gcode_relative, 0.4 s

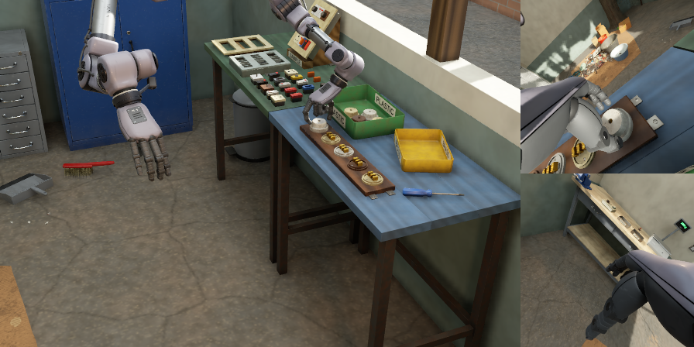R 592 -424 1087, 0 0 -100, 100 0 0, 96, tips 15 -12 123, 26 105 124, 5 106 125, -16 106 122, -40 102 103. L 220 409 819, 1 0 -100, 31 95 0, 61, tips 15 -8 124, 24 -85 126, 5 -85 125, -11 -40 66, -27 -38 60. Base. Camera 1799 -988 1820, -70 51 -50, 59 81 0

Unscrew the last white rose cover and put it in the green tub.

T2 G91 G1 X0.3 Y-0.2 Z-10.2 A-0.2 B-0.2 C-26.8 S61.2
